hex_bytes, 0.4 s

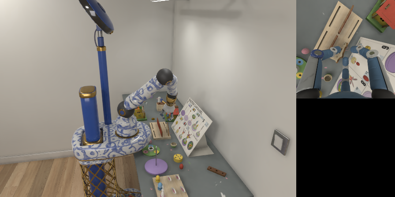R 141 805 1528, -11 93 34, 99 5 16, 29, tips 0 -22 146, 20 12 146, -20 11 146. Base. Camera 953, 0 39 92, 100 1 0

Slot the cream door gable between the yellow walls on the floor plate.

7328667D27F07FA819CB1800800800800800800800800800800800800
